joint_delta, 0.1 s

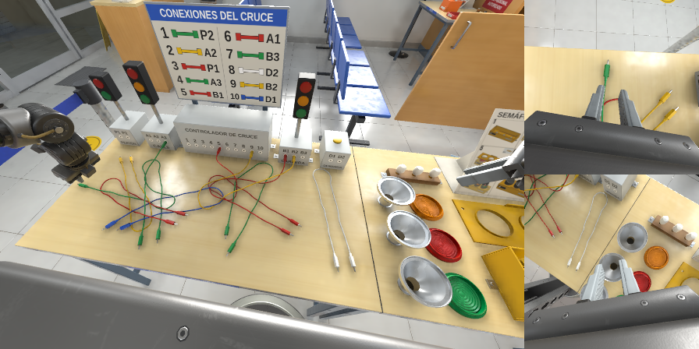R joints 143 71 -124 127 -68 18 -76, 441 -374 297, 30 30 -91, 71 -71 0, 26. L joints 100 73 -122 90 -70 -30 6, 445 697 77, 12 53 -84, 98 -21 1, 25. Torso joints 727. Base. Camera 125 12 616, 62 10 -78, 16 -99 0

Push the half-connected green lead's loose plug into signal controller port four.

R500501500499500500499500 L466486496471511503534500 B500500500
